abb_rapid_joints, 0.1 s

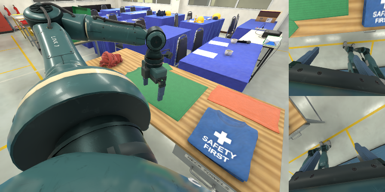R joints 74 76 -69 118 90 -99 41, 373 -343 1069, -2 -1 -100, 1 -100 1, 110. L joints 33 110 -32 129 104 -81 27, 286 406 1100, 0 0 -100, 0 -100 0, 110. Torso joints 483. Base. Head 62 42. Camera 68 74 1418, 35 66 -67, 88 -47 0
T_ROB_R: MoveAbsJ [74.3,75.6,-68.8,118.3,89.7,-98.6,41.2], vmax, fine, tool0;
T_ROB_R: g_MoveTo 110.0;
T_ROB_L: MoveAbsJ [33.1,109.8,-32.5,128.9,104.3,-81.4,27.0], vmax, fine, tool0;
T_ROB_L: g_MoveTo 110.0;
Set_torso [483.5];
Set_base [0.0,0.0,0.0];
Set_head [61.9,41.9];

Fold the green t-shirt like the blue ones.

T_ROB_R: MoveAbsJ [74.3,75.6,-68.8,118.5,89.7,-98.6,41.4], vmax, fine, tool0;
T_ROB_L: MoveAbsJ [33.3,110.0,-32.7,128.9,104.4,-81.2,26.8], vmax, fine, tool0;
Set_base [1.0,32.4,1.0];
Set_head [61.7,42.0];
